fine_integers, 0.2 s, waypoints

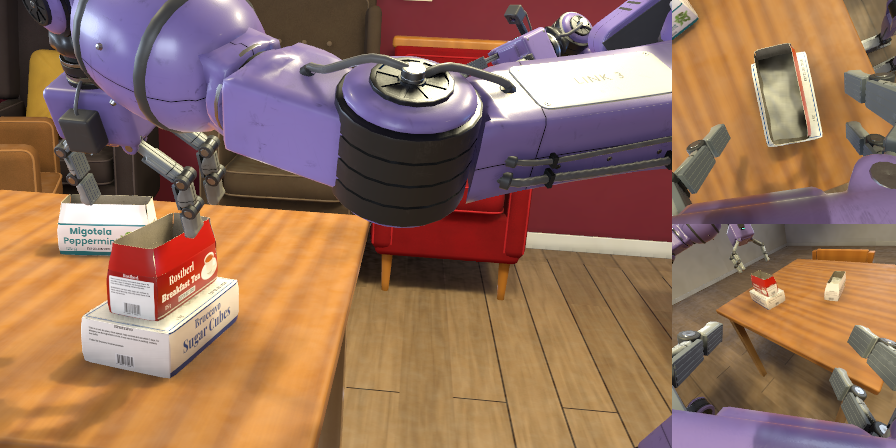R 359 -364 257, 70 63 -33, 52 -77 -36, 128. L 719 114 169, -9 -41 -91, -98 21 1, 128. Camera 440 863 398, 10 -95 -29, -99 -11 4
35939,-36376,25669,-21267,-3655,-12887,12793,71937,11363,16872,17482,-21619,3734,12759

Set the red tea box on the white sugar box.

35944,-36387,25659,-21269,-3655,-12884,12796,72187,12342,20972,17493,-21621,3694,12757
